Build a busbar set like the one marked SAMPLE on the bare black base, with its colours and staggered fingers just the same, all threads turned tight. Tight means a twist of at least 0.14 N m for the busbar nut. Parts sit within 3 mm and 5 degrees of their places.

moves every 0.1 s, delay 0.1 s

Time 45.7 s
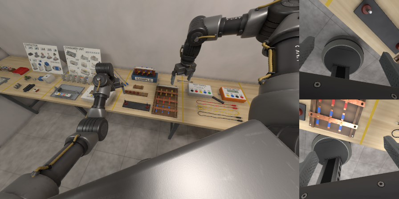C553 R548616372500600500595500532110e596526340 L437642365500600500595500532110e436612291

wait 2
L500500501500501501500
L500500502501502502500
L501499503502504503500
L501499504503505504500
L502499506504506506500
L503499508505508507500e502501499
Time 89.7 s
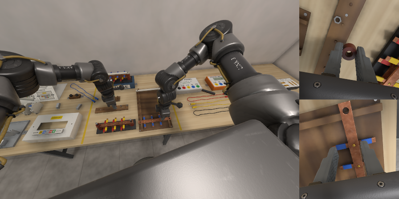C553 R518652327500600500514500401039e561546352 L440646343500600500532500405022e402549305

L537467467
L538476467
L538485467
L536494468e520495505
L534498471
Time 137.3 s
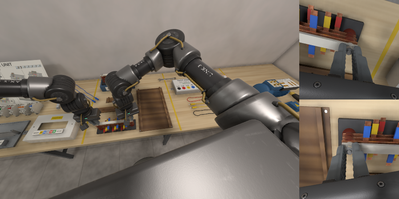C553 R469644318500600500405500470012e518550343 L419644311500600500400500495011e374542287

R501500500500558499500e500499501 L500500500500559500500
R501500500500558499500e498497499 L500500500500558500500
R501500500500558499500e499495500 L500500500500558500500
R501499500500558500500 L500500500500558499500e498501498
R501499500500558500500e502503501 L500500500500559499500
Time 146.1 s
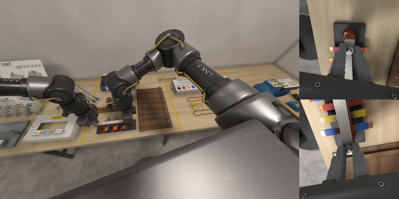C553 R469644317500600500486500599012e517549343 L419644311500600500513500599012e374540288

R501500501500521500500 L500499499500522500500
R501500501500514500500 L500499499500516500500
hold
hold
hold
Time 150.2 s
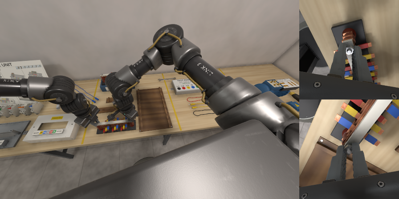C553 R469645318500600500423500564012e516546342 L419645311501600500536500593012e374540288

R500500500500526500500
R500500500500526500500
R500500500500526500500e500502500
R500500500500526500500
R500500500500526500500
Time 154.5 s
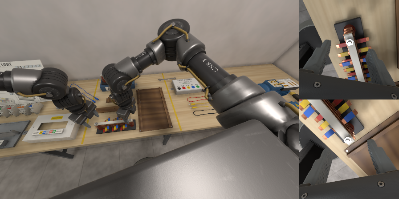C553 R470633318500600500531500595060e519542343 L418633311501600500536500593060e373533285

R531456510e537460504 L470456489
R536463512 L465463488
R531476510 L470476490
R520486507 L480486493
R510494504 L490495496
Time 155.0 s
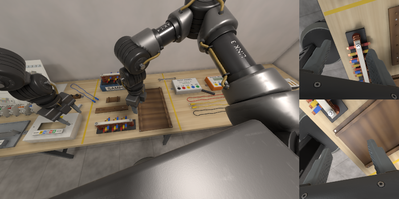C553 R484615322500600500531500595060e535524345 L404615306501600500536500593060e363520269

L495499499
L499500500
hold
hold
hold
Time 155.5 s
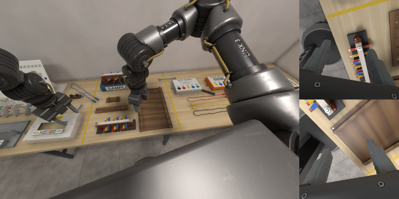C553 R485614323500600500531500595060e538522345 L402614305501600500536500593060e362519266

hold
hold
hold
hold
hold
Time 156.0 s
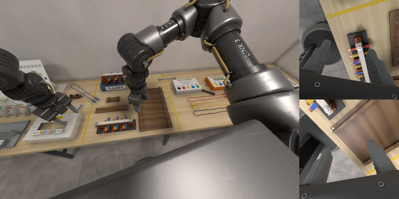C553 R485614323500600500531500595060e538523345 L402614305501600500536500593060e362519266

hold
hold
hold
hold
hold
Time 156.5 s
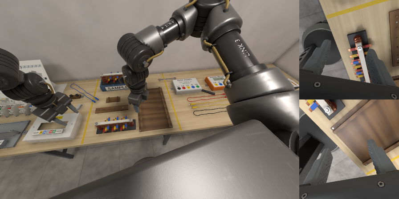C553 R485614323500600500531500595060e538523345 L402614305501600500536500593060e362519266

done
